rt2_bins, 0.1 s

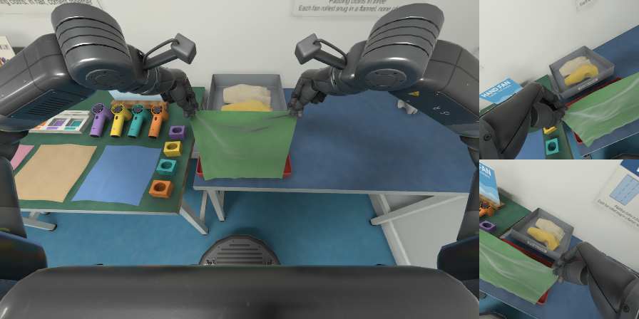R 414 -139 1079, 0 21 -98, 100 0 0, 0, tips 18 50 124, 24 56 127, 5 35 117, -10 42 56, -22 42 51. L 415 122 1080, 0 -21 -98, -100 0 0, 0, tips 17 -49 122, 26 -53 126, 5 -36 118, -10 -43 56, -22 -42 51. Base. Head 0 55. Camera 82 0 1372, 54 0 -84, 0 -100 0

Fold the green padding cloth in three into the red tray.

0 134 128 126 128 128 128 254 128 128 128 128 128 128 128 128 128 128 128 128 128 128 128 134 128 126 128 128 128 255 128 128 128 128 128 128 128 128 128 128 128 128 128 128 128 128 128 128 128 128
